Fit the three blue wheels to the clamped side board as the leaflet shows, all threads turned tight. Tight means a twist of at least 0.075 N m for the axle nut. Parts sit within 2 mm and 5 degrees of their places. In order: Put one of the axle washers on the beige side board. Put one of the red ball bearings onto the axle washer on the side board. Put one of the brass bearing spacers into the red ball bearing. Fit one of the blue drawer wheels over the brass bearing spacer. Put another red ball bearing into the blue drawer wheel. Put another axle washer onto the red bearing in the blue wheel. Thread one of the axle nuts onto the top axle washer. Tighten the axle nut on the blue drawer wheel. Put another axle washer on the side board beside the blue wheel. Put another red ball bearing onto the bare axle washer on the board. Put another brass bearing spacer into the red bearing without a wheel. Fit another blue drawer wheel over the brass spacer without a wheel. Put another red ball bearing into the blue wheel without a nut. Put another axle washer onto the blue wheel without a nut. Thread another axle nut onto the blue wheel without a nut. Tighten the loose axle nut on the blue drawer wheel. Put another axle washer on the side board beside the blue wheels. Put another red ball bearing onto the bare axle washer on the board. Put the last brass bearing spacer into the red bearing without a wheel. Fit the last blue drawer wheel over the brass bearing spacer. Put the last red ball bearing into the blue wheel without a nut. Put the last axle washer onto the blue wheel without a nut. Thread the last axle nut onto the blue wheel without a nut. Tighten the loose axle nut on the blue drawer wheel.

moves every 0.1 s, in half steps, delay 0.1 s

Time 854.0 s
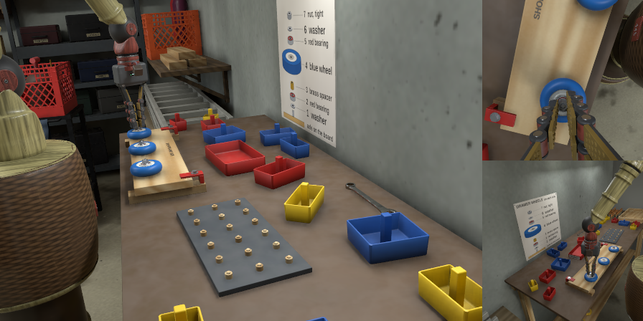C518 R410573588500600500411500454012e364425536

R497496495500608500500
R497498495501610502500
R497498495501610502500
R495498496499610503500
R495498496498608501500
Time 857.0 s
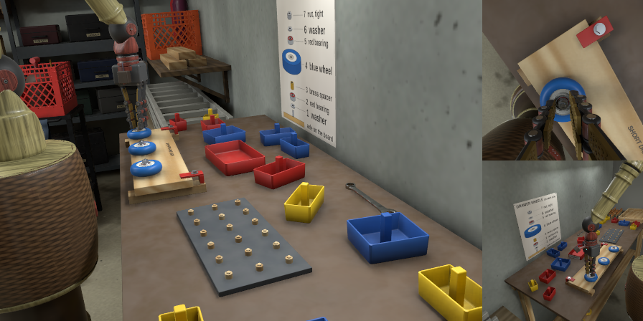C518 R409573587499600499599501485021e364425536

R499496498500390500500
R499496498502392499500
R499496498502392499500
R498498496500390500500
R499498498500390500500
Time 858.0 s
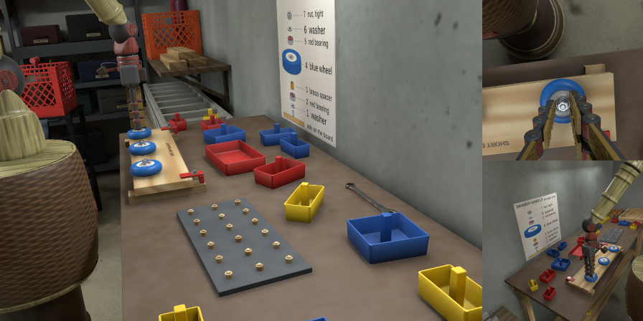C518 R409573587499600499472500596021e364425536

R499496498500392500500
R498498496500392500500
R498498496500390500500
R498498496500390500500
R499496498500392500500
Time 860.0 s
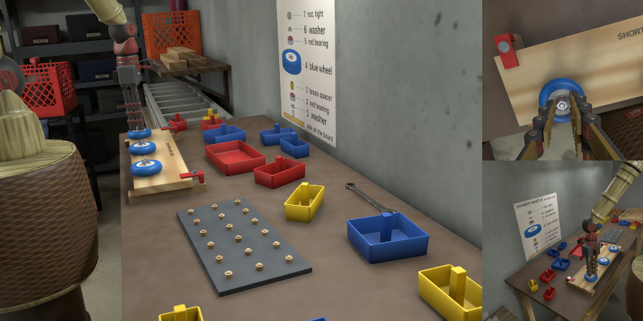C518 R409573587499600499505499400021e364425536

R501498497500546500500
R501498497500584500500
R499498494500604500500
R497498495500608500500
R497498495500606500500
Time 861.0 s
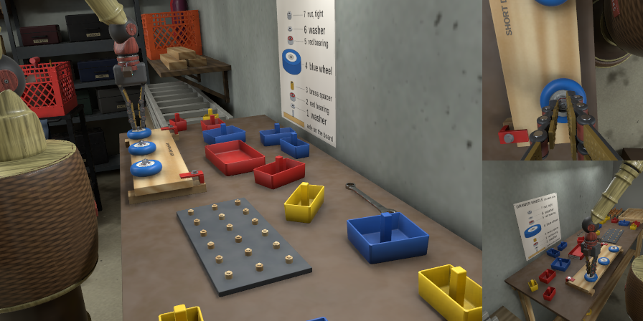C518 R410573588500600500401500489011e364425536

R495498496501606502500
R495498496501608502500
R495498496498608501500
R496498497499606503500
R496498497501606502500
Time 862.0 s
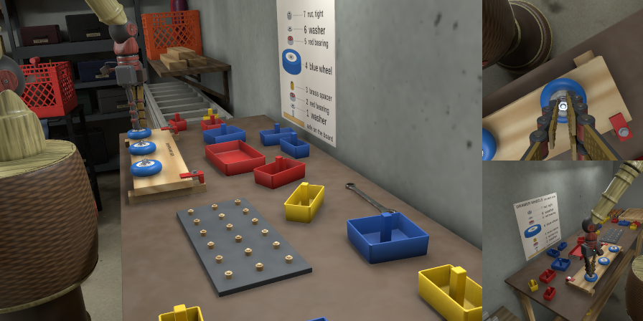C518 R410573587500600499529501596011e365425536

R497498499502584499500
R499498498500562500500
R499498498501552502500
R499498498500550500500
R499498498502550499500
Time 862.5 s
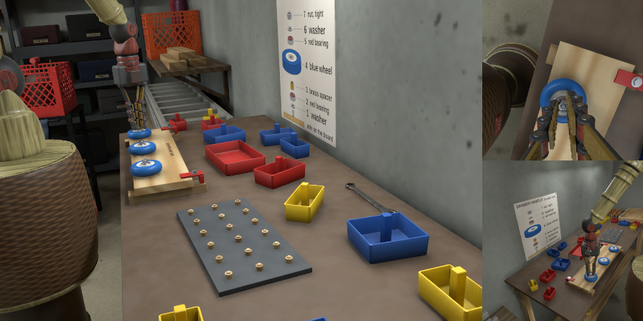C518 R409573587499600499584501554011e365425537

R499498498502548499500
R499498498500536500500
R499496498500524500500
R499496498500518500500
R498496496502516499500
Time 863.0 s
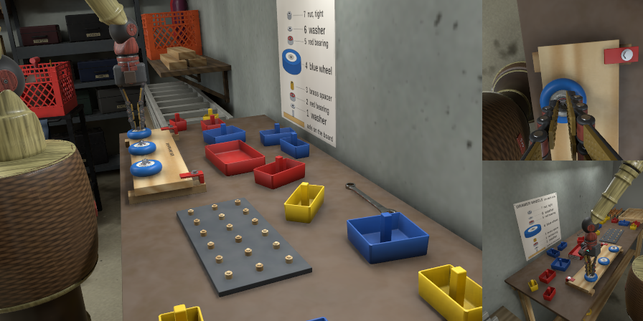C518 R409573588499600499598501520011e365425537

R500496496502516499500
R500496496500518500500
R499496498500518500500
R499496498500516500500
R498498496500516500500
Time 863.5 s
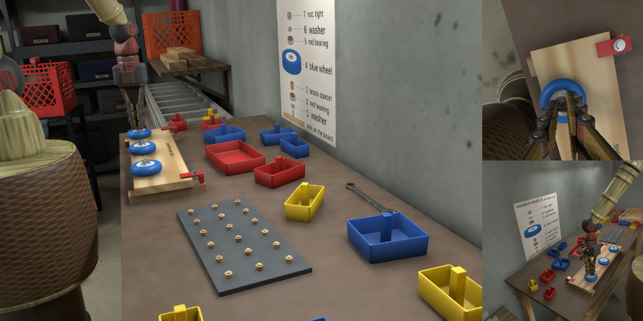C518 R409573588499600499600501505011e365425536

R498496496500496500500
hold
hold
hold
hold
R498496496500506500500
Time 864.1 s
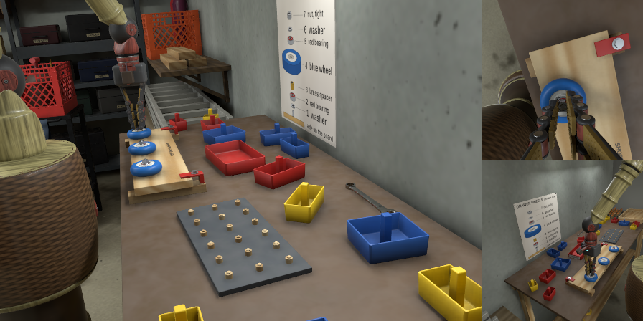C518 R409573588499600499600501504011e364425536

R498496496500514500500
hold
hold
R498496496500502500500
hold
R498496496500502500511
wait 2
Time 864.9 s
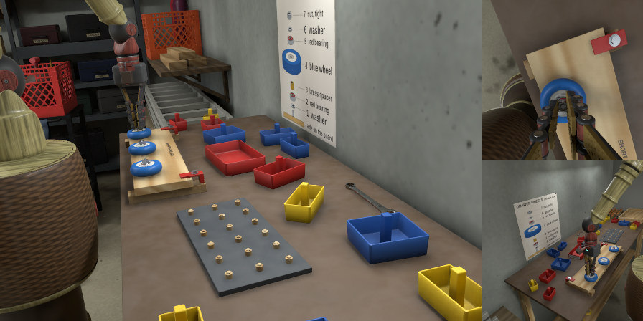C518 R409573588499600499600501498011e364425536

hold
hold
hold
hold
hold
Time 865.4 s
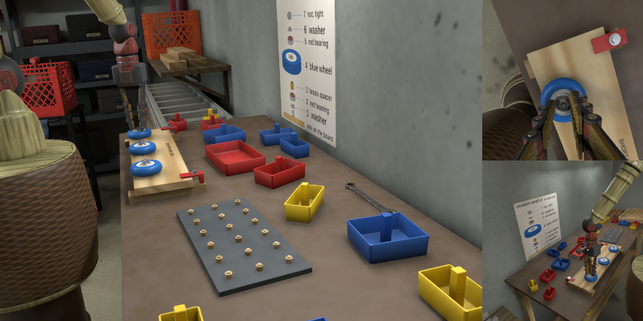C518 R409573587499600499600501497023e364425536

hold
R499498498
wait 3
R499474498
R499450498500500500538
R498424496
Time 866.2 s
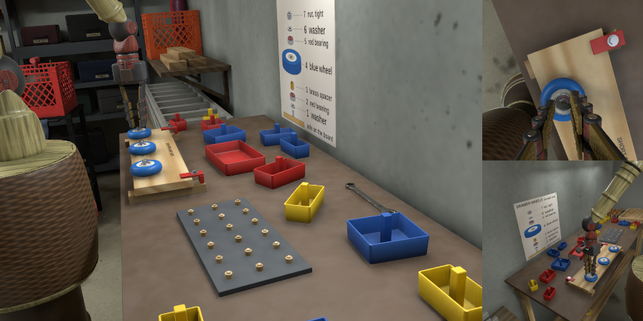C518 R409570588499600499600501497023e364424535

R498412496
R501412497
R501422497
R499438498
R499458498
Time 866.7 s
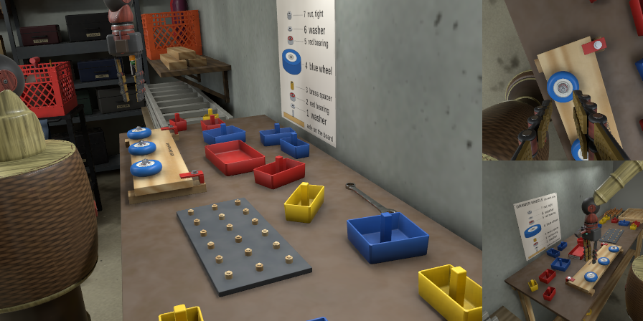C518 R409550587500600500600500497035e354419524

R499478498
hold
hold
hold
hold
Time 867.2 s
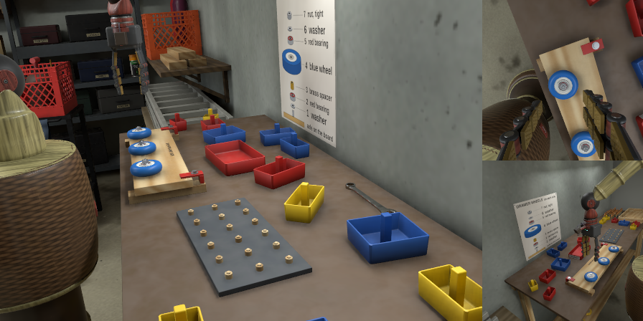C518 R409546588499600499600501497060e352419522

hold
hold
hold
hold
hold
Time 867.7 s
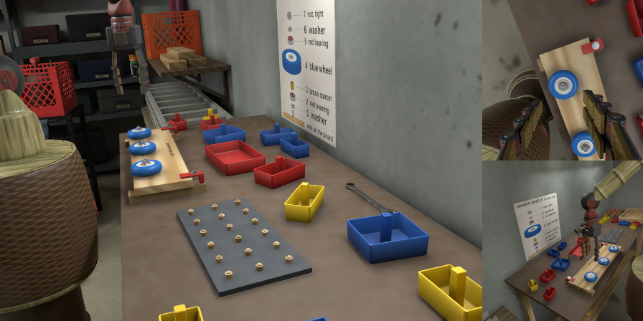C518 R409546588499600499600501497060e352419522

hold
hold
hold
hold
hold
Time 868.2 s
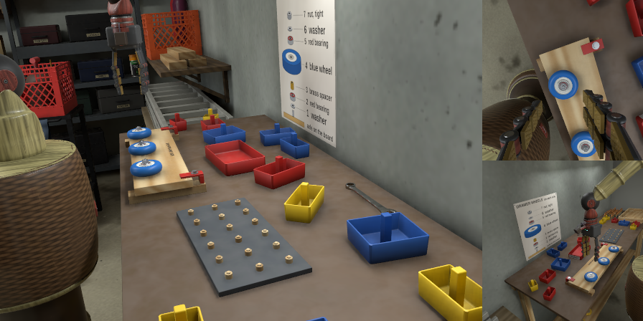C518 R409546588499600499600501497060e352419522

done
